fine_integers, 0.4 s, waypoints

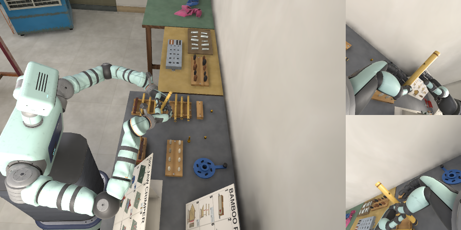R 614 109 284, 12 98 -16, 92 -17 -34, 22, tips 13 22 105, 18 56 105, 4 56 105. L 603 133 245, -4 -99 13, -94 8 35, 8, tips 13 -29 104, 17 -50 105, 3 -50 105. Base. Camera 594 -561 1063, 6 62 -78, 100 -3 5
61399,10858,28418,-15718,-9536,-9715,2163,1269,2211,10471,1767,5637,10533,355,5630,10535,60346,13253,24547,12276,-8876,9584,813,1298,-2918,10389,1733,-4985,10450,317,-4998,10471,0,0,0

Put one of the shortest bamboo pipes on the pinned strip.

61658,12651,28018,-15743,-9528,-9735,2129,1278,2243,10466,1764,5628,10565,354,5627,10539,60346,13253,24547,12342,-8915,9538,0,1400,-4522,9827,1738,-3984,10101,346,-4526,10266,-76,-14,0
